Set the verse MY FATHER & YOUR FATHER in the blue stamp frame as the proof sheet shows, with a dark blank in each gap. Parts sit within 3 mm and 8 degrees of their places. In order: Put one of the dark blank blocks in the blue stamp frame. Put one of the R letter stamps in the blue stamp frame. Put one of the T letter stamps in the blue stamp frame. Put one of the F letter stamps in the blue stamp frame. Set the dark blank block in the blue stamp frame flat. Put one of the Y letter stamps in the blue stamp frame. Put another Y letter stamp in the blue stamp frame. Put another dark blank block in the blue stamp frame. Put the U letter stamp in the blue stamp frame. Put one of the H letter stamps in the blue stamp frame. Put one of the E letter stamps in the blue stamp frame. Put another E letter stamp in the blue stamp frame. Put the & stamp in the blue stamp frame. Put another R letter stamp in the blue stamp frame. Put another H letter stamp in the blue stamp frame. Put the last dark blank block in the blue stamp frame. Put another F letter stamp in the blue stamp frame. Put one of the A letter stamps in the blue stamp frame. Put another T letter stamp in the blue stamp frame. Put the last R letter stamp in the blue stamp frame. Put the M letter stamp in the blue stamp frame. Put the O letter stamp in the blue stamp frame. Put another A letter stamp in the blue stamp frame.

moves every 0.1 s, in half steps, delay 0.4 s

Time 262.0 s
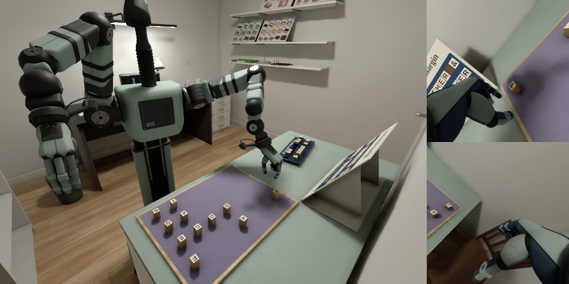C527 R425567338500600501552501415081t513490603i518589604m503590605r489590602e412493421 L555621410500600501428500569020t513484605i513438605m505464562r492467555e549537487

L412498404498506500500
L412498404498508500500e434514406
L414496406500508500500e431520416
L414498406500506500500
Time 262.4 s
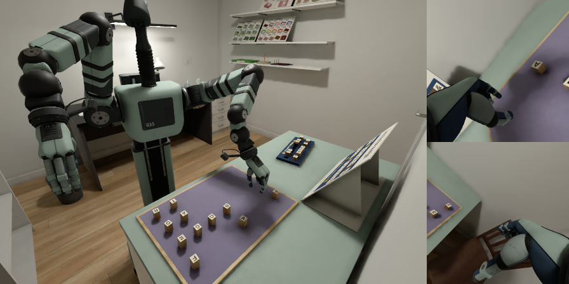C527 R425567338500600501552501415081t513490603i518589604m503590605r489590602e412493422 L537621389500600501431500572020t513484605i513438605m505464562r492467555e541533461

L414498406498506500500
L412498404498506500500
L414498406498508500500
L417498412
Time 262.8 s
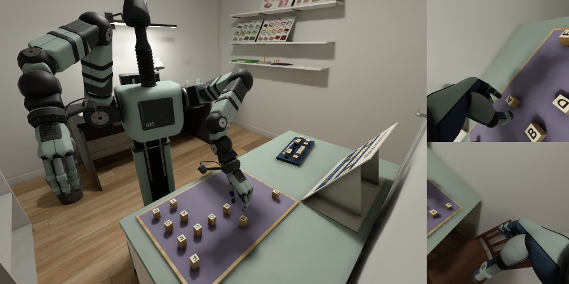C527 R425567338500600501552501415081t513490603i518589604m503590605r489590602e412493422 L518621368500600501435499576020t513484605i513438605m505464562r492467555e526535441

L428498421500506500500
L443498435
L457498451498504500500
L471496469496504500500e451546488
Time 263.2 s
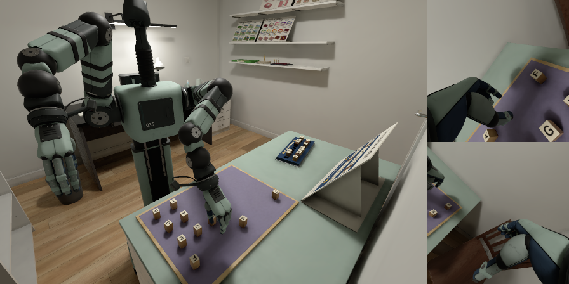C527 R425567338500600501552501415081t513490603i518589604m503590605r489590602e412493422 L502621350500600500438500578020t513484605i513438605m505464562r492467555e507540426

L485498486e477548491
L500502500500498500500
hold
hold
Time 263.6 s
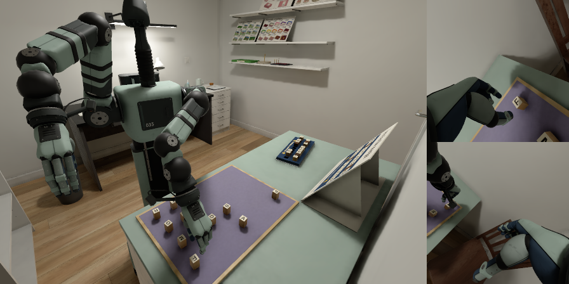C527 R425567338500600501552501415081t513490603i518589604m503590605r489590602e412493422 L488621334500600501441499581020t513484605i513438605m505464562r492467555e486550419

hold
hold
hold
L505498509
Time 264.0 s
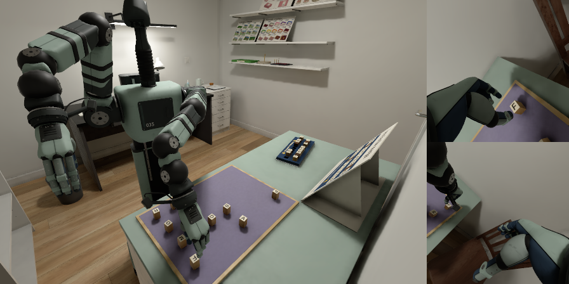C527 R425567338500600501552501415081t513490603i518589604m503590605r489590602e412493422 L487621333500600501441499581020t513484605i513438605m505464562r492467555e483556418

hold
hold
hold
L500512504
L500528502t500498500i500501500
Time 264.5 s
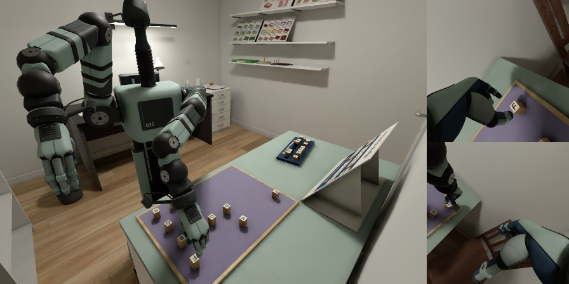C527 R425567338500600501552501415081t513490603i518589604m503590605r489590602e412493422 L488621333500600500441500581020t513484605i513438605m505464562r492467555e484555418

L498540502t500495499i500504499m500499499
Re500500496 L498544502t500498500i500501500m500499500e496544500
L500538504498502500500t500499500i500501500e500542500
L505532507500500500500t500494499i500506499m500500499r500500499e500534502
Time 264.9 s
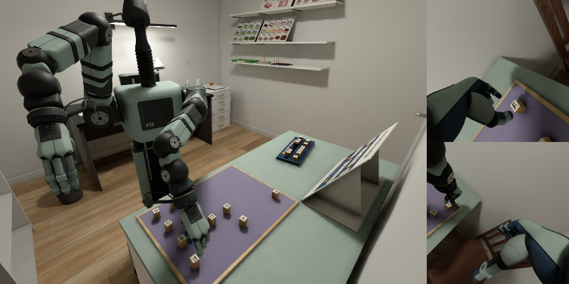C527 R425567338500600501552501415081t513490603i518589604m503590605r489590602e412493422 L488622334500600500441500581020t513484605i513438605m505464562r492467555e484556418

L501516506t500498500i500502500m500500501r500499500
L499506506t500496500i500503500m500500501
Li500503501m500500501r500500501
Lt500497500
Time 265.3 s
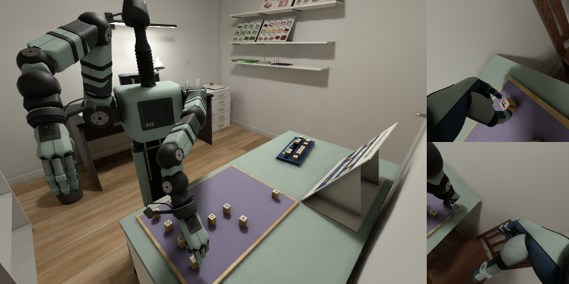C527 R425567338500600501552501415081t513490603i518589604m503590605r489590602e412493422 L487631333500600500441500581017t513481604i513439605m505463562r492467555e483563417

Lt500497500i500505500
Lt500496499i500505498r500500499
Lt500490497i501511496m500500498r500500498
L502488504t501484495i502515495m500500497r500500497
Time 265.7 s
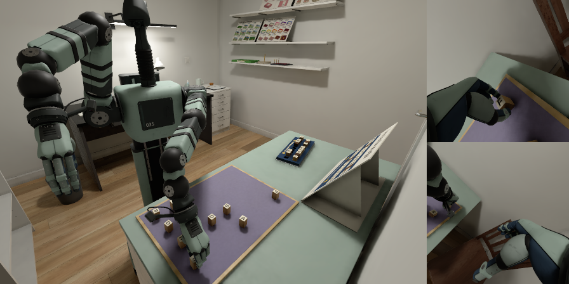C527 R425567338500600501552501415081t513490603i518589604m503590605r489590602e412493422 L487633333500600500441500581011t513477604i513443605m505463562r492466556e483565417

L501476506
L505458511t502484495i503515495m500500497r500500498
L516448520r500500498
L534452540500498500500m500500497r500500498
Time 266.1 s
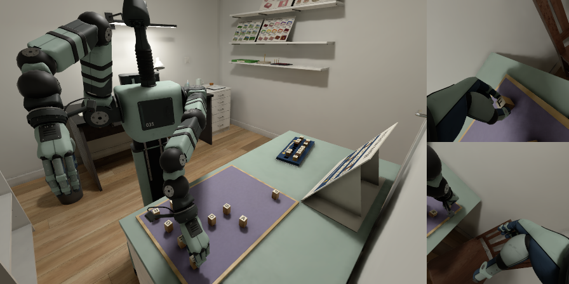C527 R425567338500600501552501415081t513490603i518589604m503590605r489590602e412493422 L487633333500600500441500581008t513475604i513447605m505463562r492466555e483565417

L553460562500496500500e610466526
L573474581500496500500m500500497r500500498e626480540
L584486592500496500500e625486554
L590494599500496500500e613474565
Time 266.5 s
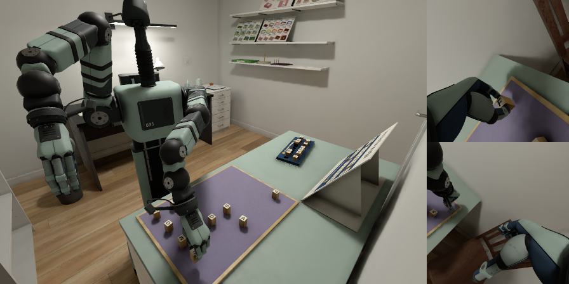C527 R425567338500600501552501415081t513490603i518589604m503590605r489590602e412493422 L489626334500600500441500581007t513474604i514447605m505463558r492466552e489560418

L589498601502494500500m500500498r500499498e598466573
L589500603e588466578
L587502600502496502500e581474586
L589500601500494502500e576484593
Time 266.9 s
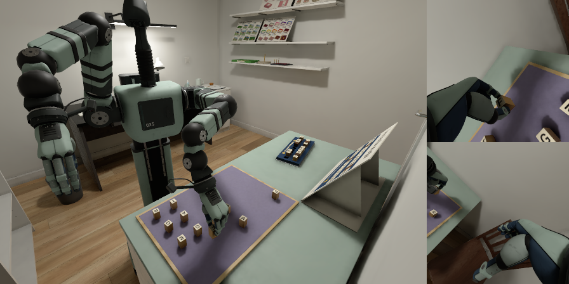C527 R425567338500600501552501415081t513490603i518589604m503590605r489590602e412493422 L500621347500600500439501579007t513474604i514447605m505463555r492466550e514554426

L590500599502494500500i501515495m500499499r500499499e569498598
L588500598502496500500
L588500598502496500500
L588498596500496500500
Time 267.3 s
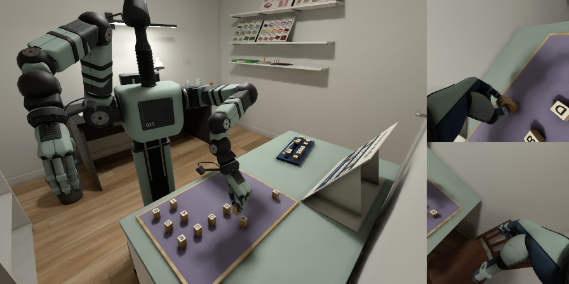C527 R425567338500600501552501415081t513490603i518589604m503590605r489590602e412493422 L522620370500600500436500577007t513474604i514447605m505463553r492465548e534547444

L588500598500494500500
L588500598500494500500e524528625
L586500598502494500500
L588498598
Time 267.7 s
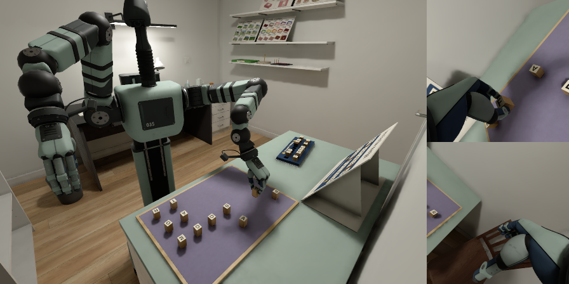C527 R425567338500600501552501415081t513490603i518589604m503590605r489590602e412493422 L541620391500600500433500574007t513474604i513447605m505462552r492464547e548547466

L588498596500496500500
L586498596500494500500
L586498596500494500500
L588500598500494500500
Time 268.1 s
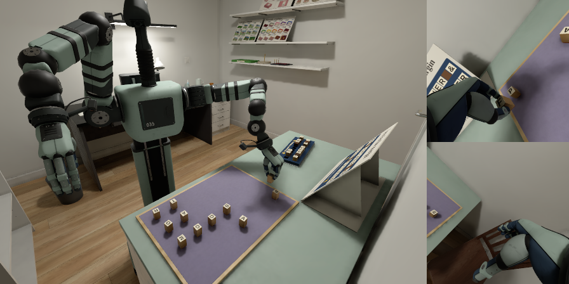C527 R425567338500600501552501415081t513490603i518589604m503590605r489590602e412493422 L560621411500600500430500572007t513474604i513447605m505462552r492464547e553551492

L588500596500496500500
L586498596500496500500
L588498596500494500500
L588496596500494498500
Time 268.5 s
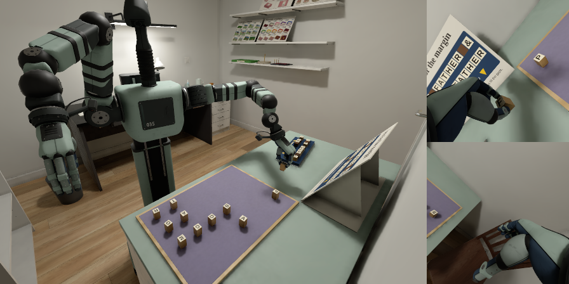C527 R425567338500600501552501415081t513490603i518589604m503590605r489590602e412493421 L579620432500600500428500569007t513474604i513447605m505462552r492464547e550557514

L588498596500496498500
L586498598500496500500
L584498596500494500500
L580496590
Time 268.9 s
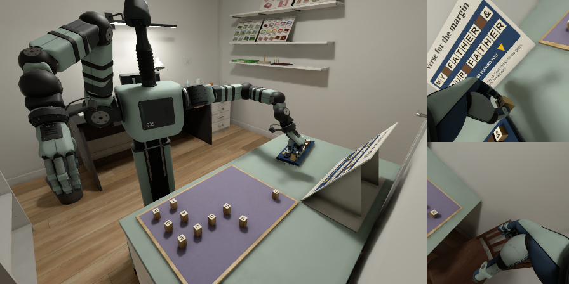C527 R425567338500600501552501415081t513490603i518589604m503590605r489590602e412493421 L598621452499600500425500566007t513474604i513447605m505462552r492464547e545563526

L573498581500496498500
L559496565500496498500
L543496549502496498500
L526496533
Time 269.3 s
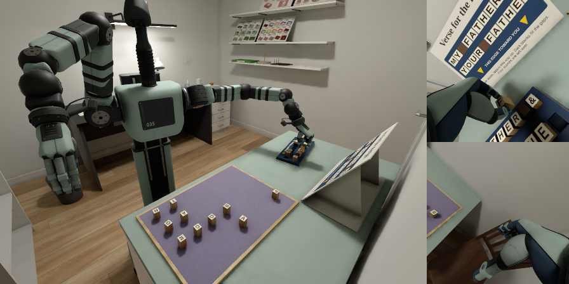C527 R425567338500600501552501415081t513490603i518589604m503590605r489590602e412493421 L617620473499600500423500564007t513474604i513447605m505462552r492464547e544563528

L512498519500498500500
L505496509
hold
hold
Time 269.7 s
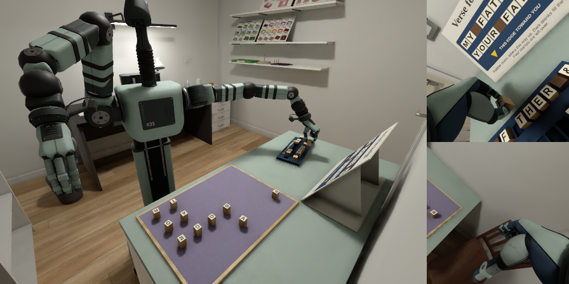C527 R425567338500600501552501415081t513490603i518589604m503590605r489590602e412493421 L630620487500600500422500562007t513474604i513447605m505462552r492464547e548560520

hold
hold
hold
L492498499
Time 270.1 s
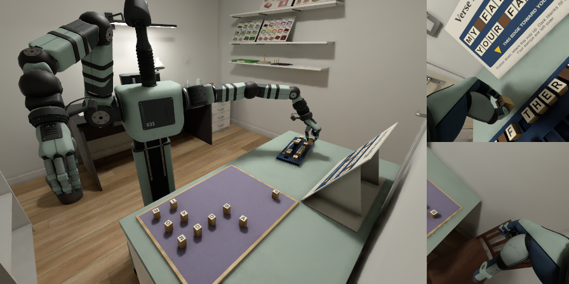C527 R425567338500600501552501415081t513490603i518589604m503590605r489590602e412493421 L633620489500600500421500562007t513474604i513447605m505462552r492464547e549559517

L490498497
hold
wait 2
B496498500
B486491501
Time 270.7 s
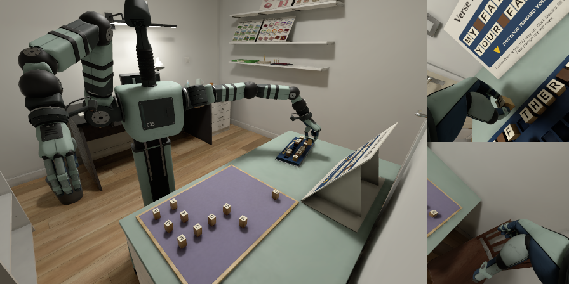C527 R425567338500600501552501415081t513490603i518589604m503590605r489590602e412493421 L632621489500600500421500561007t513474604i513447605m505462552r492464547e548560518

B474483502
B466478502
B467479502
B478486501
hold
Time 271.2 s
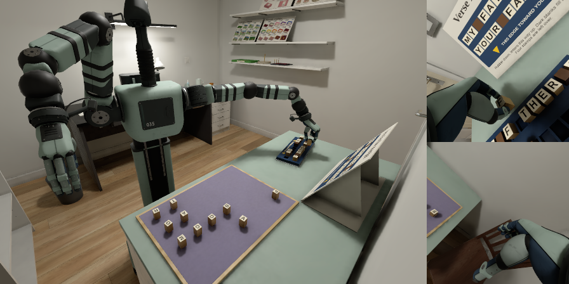C527 R424567339499600501552501415081t513490603i518589604m503590605r489590602e410493422 L630622490499600500421499561007t513474604i513447605m505462552r492464547e546560520

hold
L513512493
hold
hold
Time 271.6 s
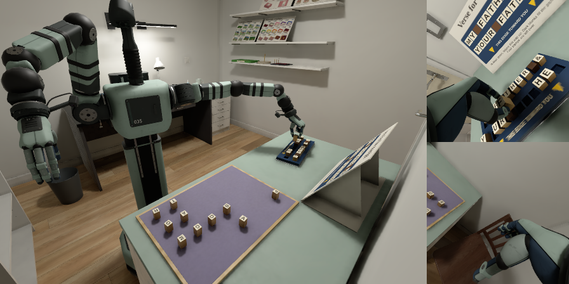C527 R408566347501600501552500415081t513490603i518589604m503590605r489590602e396493429 L614618499501600499421501561007t513474604i513447605m505462552r492464547e532560527

hold
hold
hold
hold
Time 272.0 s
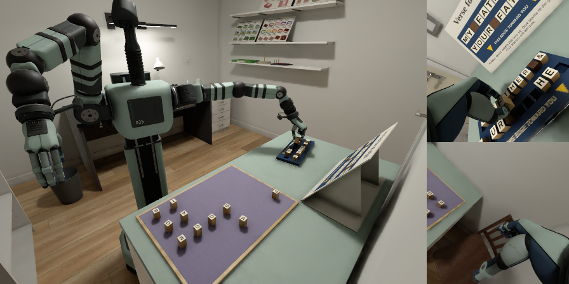C527 R412567345499600501553501415081t513490603i518589604m503590605r489590602e397493429 L617622497499600500421499561007t513474604i513447605m505462552r492464547e533560526

hold
L496502502
L498512500
L498528500500502500500
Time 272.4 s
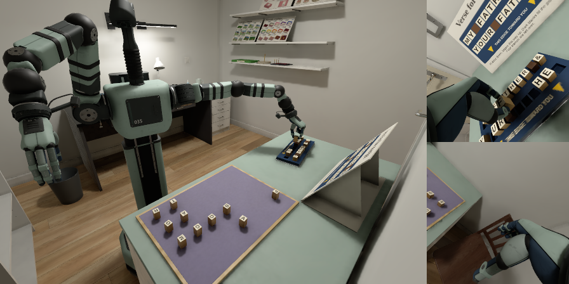C527 R410567346500600501553501415081t513490603i518589604m503590605r489590602e397493429 L616620498500600500421500561007t513474604i513447605m505462552r492464547e533560527

L498536500
L498528500
L498516500
L496504502
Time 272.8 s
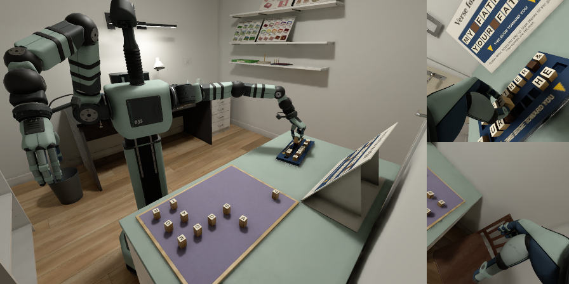C527 R410567346500600501553501415081t513490603i518589604m503590605r489590602e397493429 L616621498500600500421500561007t513474604i513447605m505462552r492464547e533560526

hold
hold
hold
hold
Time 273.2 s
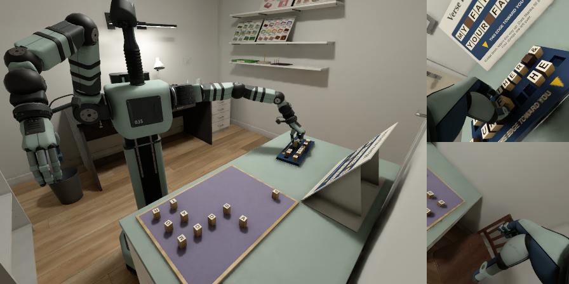C527 R411567346500600501553501415081t513490603i518589604m503590605r489590602e397493429 L617628497500600500421500562007t513474604i513447605m505462552r492464547e533561526

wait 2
L496498500
L494502501
L494504501500502500500
L496506502
L496506500
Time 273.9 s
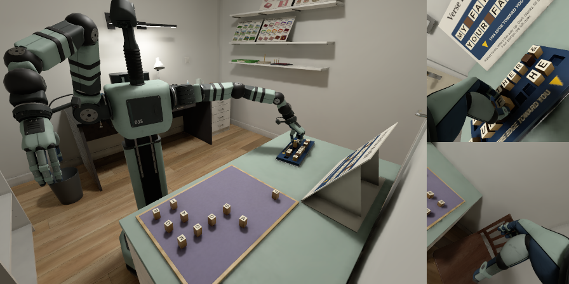C527 R410567346500600501553501415081t513490603i518589604m503590605r489590602e397493429 L617629498500600500421500562007t513474604i513447605m505462552r492464547e533561526

L496506500
L496506502
L496506502
L496506502
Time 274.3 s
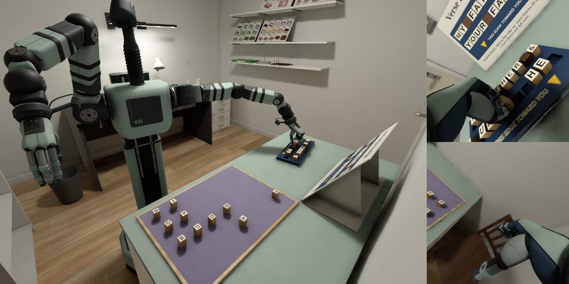C527 R410567346500600501553501415081t513490603i518589604m503590605r489590602e397493429 L616630498500600500422500562007t513474604i513447605m505462552r492464547e533562526

L498506500
L498504500
hold
hold
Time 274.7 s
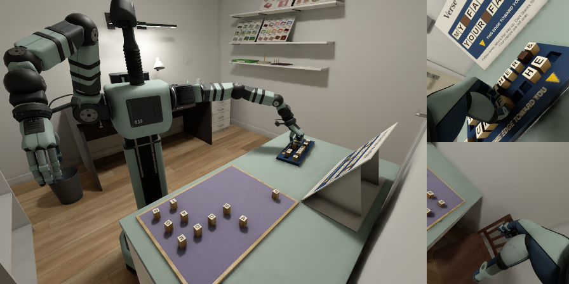C527 R410567346500600501553501415081t513490603i518589604m503590605r489590602e397493429 L616632498500600500422500562007t513474604i513447605m505462552r492464547e533562526

hold
hold
Lt501492498i501507498
L496500500t499500500i500501500
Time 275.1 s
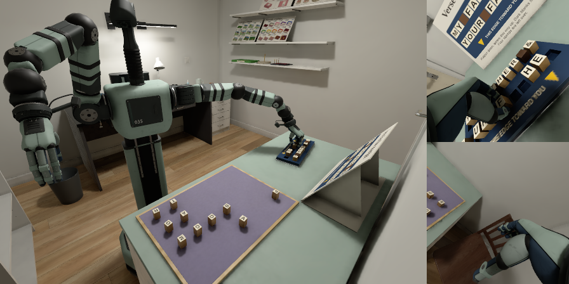C527 R410567346500600501553501415081t513490603i518589604m503590605r489590602e397493429 L616633498500600500422500562007t513474604i513447605m505462552r492464547e533563526

Lt500501500i500499500
hold
L498496502t501500500i500499500
L498490502t500501500i500499500
L498482500t500504500i500496500
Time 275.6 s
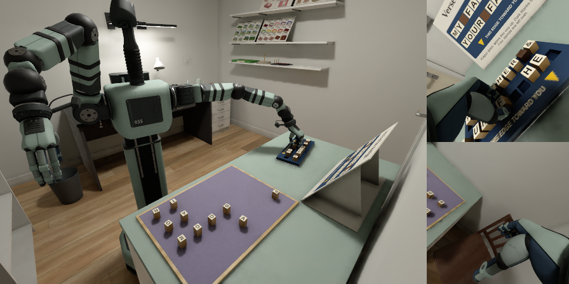C527 R410567346500600501553501415081t513490603i518589604m503590605r489590602e397493429 L616633498500600500422500562009t513476604i513446605m505462552r492464547e533563526

L494472499t500503500i500497500
L487460494m500501502r500501502
L478452483m500501505r500501504
L456456465500502500500t500504500i500496500m500500506r500502505
L434466446500504500500m500500505r500501505
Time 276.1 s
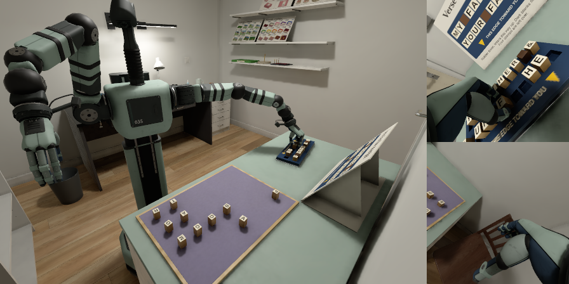C527 R411567346500600501553501415081t513490603i518589604m503590605r489590602e397493429 L616632498500600500422500562012t513478604i513444605m505462552r492464547e533562526

L415478430500504500500r500501504
L404488419500504500500m500500504r500500503
L399494412500506500500m500500503
L397496410500506500500
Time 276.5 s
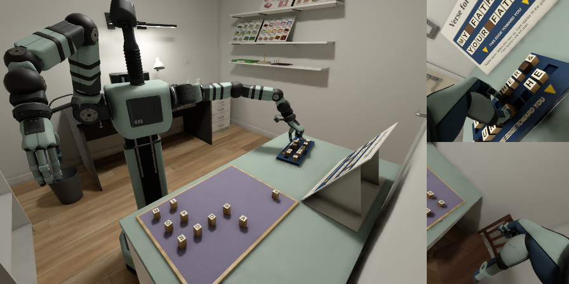C527 R410567346500600501553501415081t513490603i518589604m503590605r489590602e397493429 L612624494500600500422500563016t513480604i513441605m505463557r492466551e531562531

L397498412500506500500
L395498412
L397498412500504500500
L397498412500506500500
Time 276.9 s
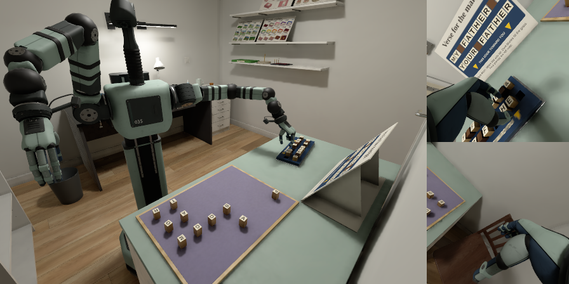C527 R410567346500600501553501415081t513490603i518589604m503590605r489590602e397493429 L593621477500600500424500565020t513483604i513438605m505463561r492466555e526566540

L399498414500506502500
L397498412500504502500
L399498412500504500500
L399498412500504500500e530458393
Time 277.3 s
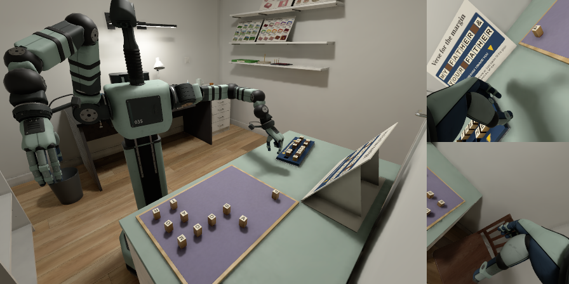C527 R410567346500600501553501415081t513490603i518589604m503590605r489590602e397493429 L572621459501600500426501567020t513483604i513438605m505463562r492466555e527565537

L399496412500504500500e521460382
L399498412498504500500
L399496412498504500500
L399496412500504500500
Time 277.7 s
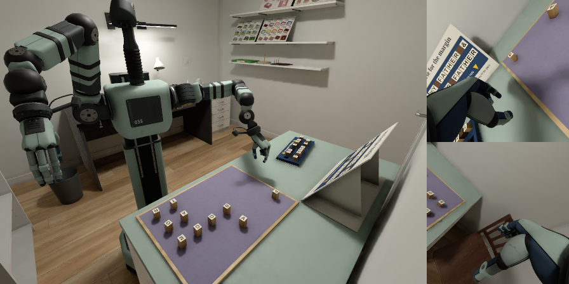C527 R410567346500600501553501415081t513490603i518589604m503590605r489590602e397493429 L551621440500600500428500570020t513483604i513438605m505463562r492466555e534556522

L397496412500506500500
L397498412e446462357
L397498412500504500500e429460365
L399496412500504500500e415464376
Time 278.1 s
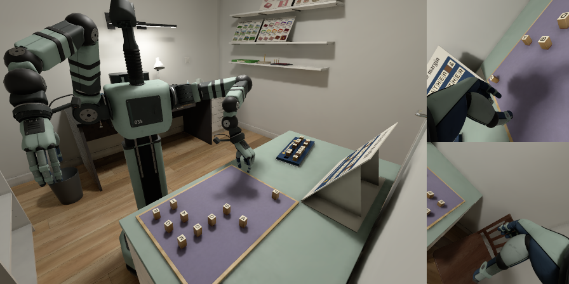C527 R411567346500600501553501415081t513490603i518589604m503590605r489590602e397493429 L530621421500600500431500572020t513483604i513438605m505463562r492466555e536547495

L399496412498504500500
L399498414498506500500
L404500419
L414498426500504500500e409496433
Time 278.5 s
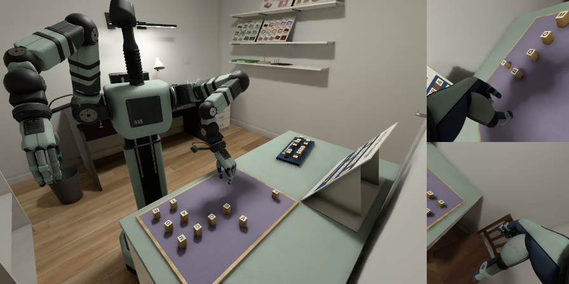C527 R410567346500600501553501415081t513490603i518589604m503590605r489590602e397493429 L509621402500600501433500574020t513483604i513438605m505463562r492466555e526539465

L432500442e421496451
L449498456498504500500e444504465
L469498474
L483500488
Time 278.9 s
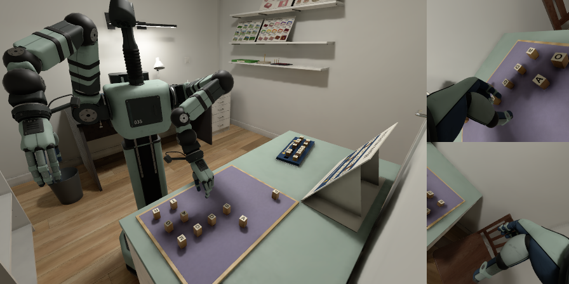C527 R410567346500600501553501415081t513490603i518589604m503590605r489590602e397492429 L488621384500600500436500577020t513483604i513438605m505463562r492466555e507537444

L494500497
L498500500
hold
hold
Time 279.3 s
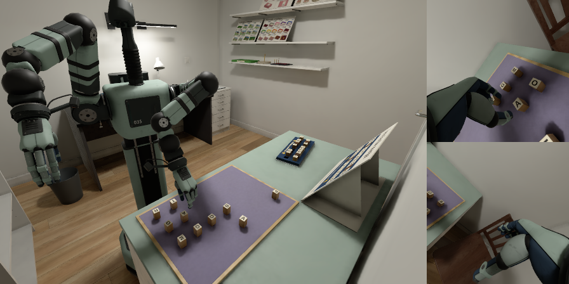C527 R410567346500600501553501415081t513490603i518589604m503590605r489590602e397492429 L476621374500600500437500578020t513483604i513438605m505463562r492466555e494537436

hold
hold
L504498504
L506498505
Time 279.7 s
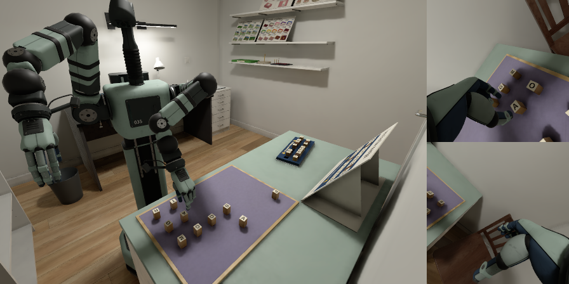C527 R410567346500600501553501415081t513490603i518589604m503590605r489590602e397492429 L475621373500600500437500578020t513483604i513438605m505463562r492466555e493537436

L504498504
hold
hold
L498514502500498500500
L494528499t500499500i500502500
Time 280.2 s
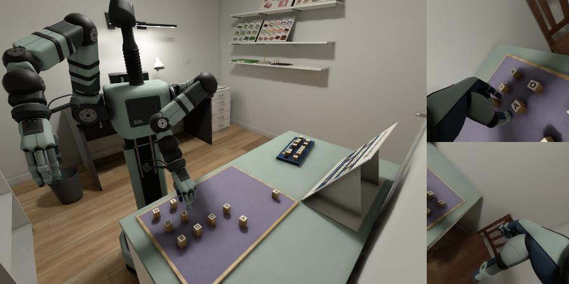C527 R410567346500600501553501415081t513490603i518589604m503590605r489590602e397492429 L476621373500600500437500578020t513483604i513438605m505463562r492466555e493537436

L494542499500498500500t500496499i500505499
L496546500t500499500i500501500
L498540500t500499500i500502500
L498528502t500495499i500506499m500500499r500500499
L500514502t500499500i500502500m500500501r500500501
